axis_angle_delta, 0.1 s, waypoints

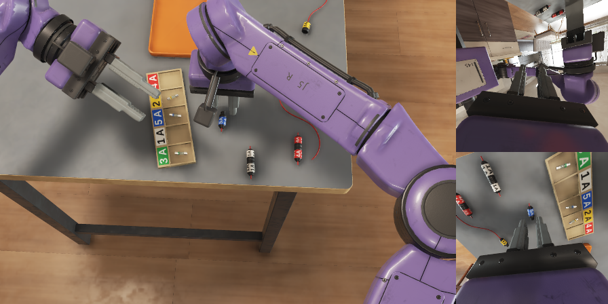R 568 -204 36, 0 0 -100, 20 98 0, 20. L 518 -89 163, -59 -75 -29, 65 -66 38, 27. Camera 200 -170 769, 36 -4 -93, -11 -99 0

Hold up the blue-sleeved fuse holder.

right position: 0.0 0.0 -2.0
left position: -0.1 0.0 0.1; rotation: -0.60 -0.79 -0.14 0.2
